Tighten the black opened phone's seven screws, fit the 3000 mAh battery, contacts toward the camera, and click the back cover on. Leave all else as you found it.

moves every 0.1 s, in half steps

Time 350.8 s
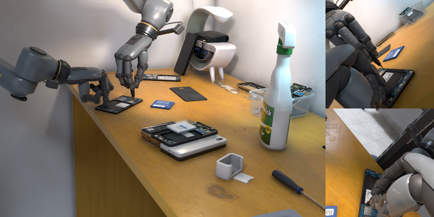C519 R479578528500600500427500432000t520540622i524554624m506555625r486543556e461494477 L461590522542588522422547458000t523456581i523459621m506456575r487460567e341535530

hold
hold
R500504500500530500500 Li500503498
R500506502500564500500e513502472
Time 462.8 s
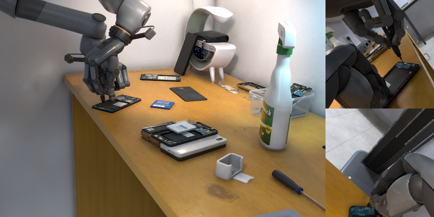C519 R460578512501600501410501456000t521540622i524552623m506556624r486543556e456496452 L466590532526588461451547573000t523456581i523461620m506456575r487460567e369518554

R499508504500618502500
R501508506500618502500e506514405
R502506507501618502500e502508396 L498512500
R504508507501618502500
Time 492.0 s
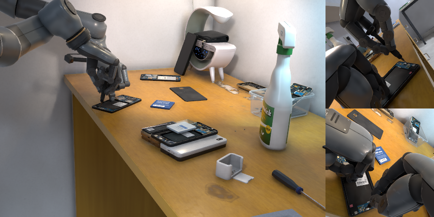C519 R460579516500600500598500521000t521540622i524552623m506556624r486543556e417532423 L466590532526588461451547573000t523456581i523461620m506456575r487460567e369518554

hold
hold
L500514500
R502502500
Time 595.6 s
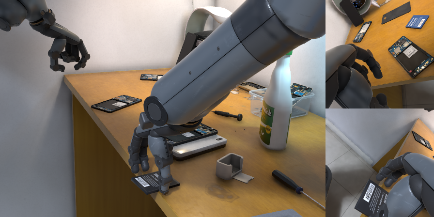C519 R495588416500600500448500585069t517504623i527589625m506589624r487540566e537483335 L436568522500600500434500425014t517475608i526432609m506456575r487459567e339482491

R479498487
hold
R497500497
hold
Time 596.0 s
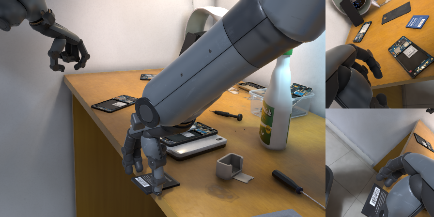C519 R492588415500600500448500585069t517504623i527589625m506589624r487540566e535484333 L436568521500600500434500425014t517475608i526432609m506456575r487459567e339482491

hold
R500504500
R500508500
R500510502
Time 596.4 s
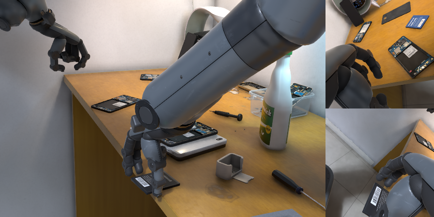C519 R492589415500600500448500585069t517504623i527589625m506589624r487540566e535485333 L436568521500600500434500425014t517475608i526432609m506456575r487459567e339482491

R500510502499500498500
R500508502
R500506500500500500500
hold
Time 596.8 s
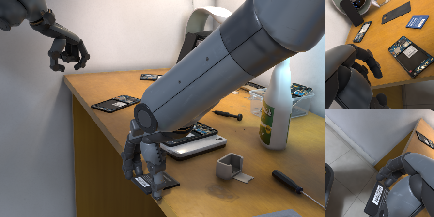C519 R492591415500600500448500585069t517504623i527589625m506589624r487540566e535486334 L436568522500600500434500425014t517475608i526432609m506456575r487459567e339482491

hold
hold
Rt500506500i500495500m500495500
hold
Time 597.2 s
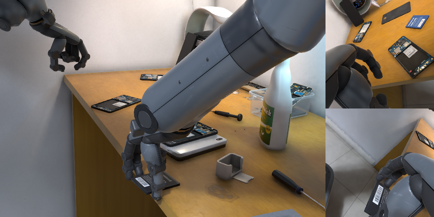C519 R492591415500600500448500585063t517507624i527587625m506587624r487540566e534486334 L436568521500600500434500425014t517475608i526432609m506456575r487459567e339482491

Rm500495500
Rt500501500i500499500m500499500
Rt500506500i500497500m500497500r500500499
Rt501511500i500495500m500495500r500500497
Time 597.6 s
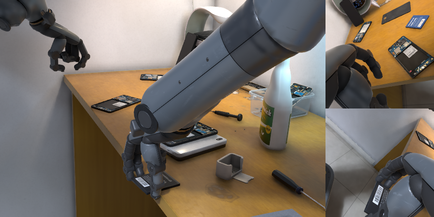C519 R492591415500600500448500585057t517510624i527584625m506584625r487540566e534486334 L436568521500600500434500425014t517475608i526432609m506456575r487459567e339482491

Rt501513499i500494500m500494499
Rm500494499r500500497
Rt501513499i499492500m500492499r500500497
Rr500500497
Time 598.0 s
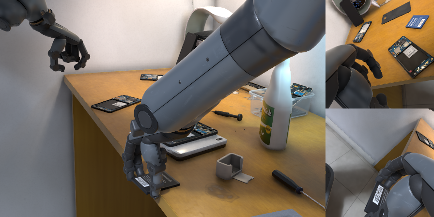C519 R492591415500600500448500585055t517511624i527583625m506583625r487540562e534486334 L436568521500600500434500425014t517475608i526432609m506456575r487459567e339482491

Rr500500497
Rr500500497
hold
hold
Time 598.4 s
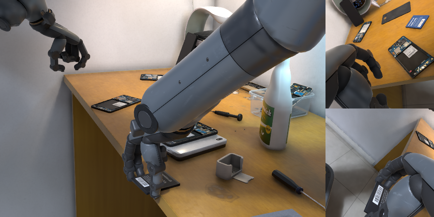C519 R492591415500600500448500585055t517511624i527583625m506583625r487540559e534486334 L436568521500600500434500425014t517475608i526432609m506456575r487459567e339482491

R500496500r500501499
R500492500
R500484500
R500476502t500513499i500493499r500501499
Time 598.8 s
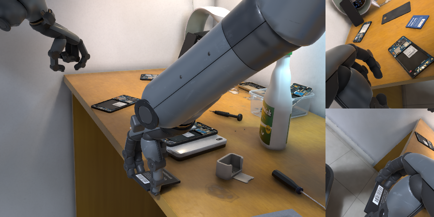C519 R492589415500600500448500585055t517511624i527583625m506583625r487541558e535485334 L436568521500600500434500425014t517475608i526432609m506456575r487459567e339482491

R509474506
R522476509
R536478515
R541482518
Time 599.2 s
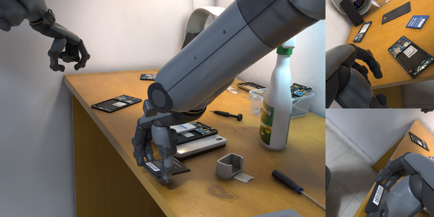C519 R498584418500600500448500586055t516511624i527583625m506583625r487542557e538479336 L436568521500600500434500425014t517475608i526432609m506456575r487459567e339482491

R528490513
hold
hold
hold
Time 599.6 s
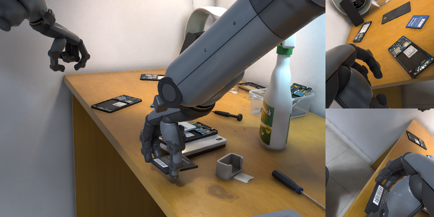C519 R500583419500600500448500585055t516511624i527582625m506583625r487542557e540477338 L436568522500600500434500425014t517475608i526432609m506456575r487459567e339482491

hold
R493486521500504500500 L493502519500496500500
R484472541500508500500 L487506538500494500500
R477468554500508500500 L483508545500494500500
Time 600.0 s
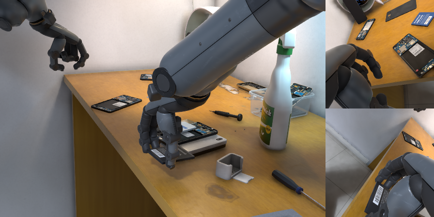C519 R498579424500600500451500587055t516511624i527582625m506583625r487542557e540478338 L435569526500600500436500423014t517475608i526432609m506456575r487459567e339482491

R473474559500508500500t502514499r500501499 L483508545500492500500
R471484569500510500500 L483506545500492500500
R465492576500510500500 L485504544500492500500
R465498578500510500500 L483506543500492500500
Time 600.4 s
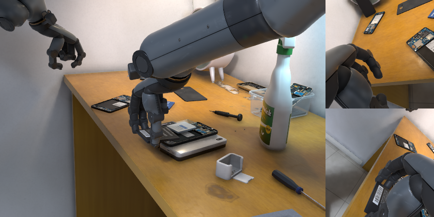C519 R491576439500600499457501590055t517511624i527583625m506583625r486543556e540490345 L431570536500600500441500419014t517475608i526432609m506456575r487459567e340481492

R464500580500510500500 L483508543500492500500
R463500579502512499500 L483508545500494500500
R463498579502512499500 L483506545500494500500
R463498579500510500500 L483506543502492500500
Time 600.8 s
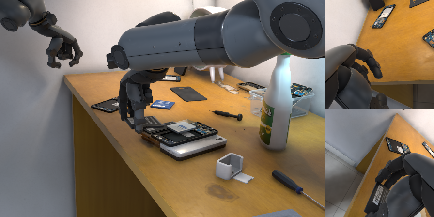C519 R484577457500600500465500594055t517511624i527583625m506583625r486543556e536506357 L427572546500600499445500416014t517475608i526432609m506456575r487459567e341482493

R464498580500510500500e478552573 L483506543502492500500
R464500580502510500500 L485506544500492500500
R464500580502512500500 L485506544500492500500
R463500579500512500500 L483508543500492500500
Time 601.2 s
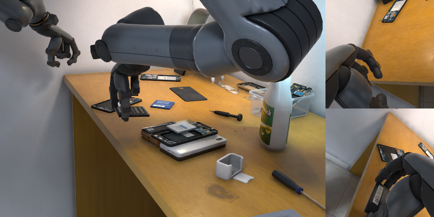C519 R476577474500600499473501596055t517511624i527583625m506583625r486543556e530517373 L424573555500600500450500413014t517475608i526432609m506456575r487459567e342483494

R463498579500510500500 L482506543500492500500
R463498579502510500500 L483506543500494500500
R466500572502510499500 L486506542500494500500e510500509
R479500544 L492504527e510502509
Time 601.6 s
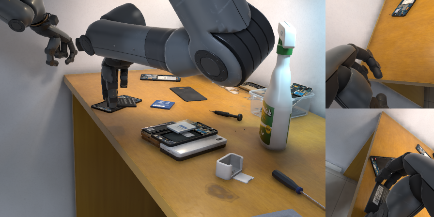C519 R468577490500600499480501598055t517511624i527583625m506583625r486543556e521523388 L421575564500600499455500411014t517475608i526432609m506456575r487459567e345484496

R494498515 L496500507502498500500e505498505
hold
hold
hold
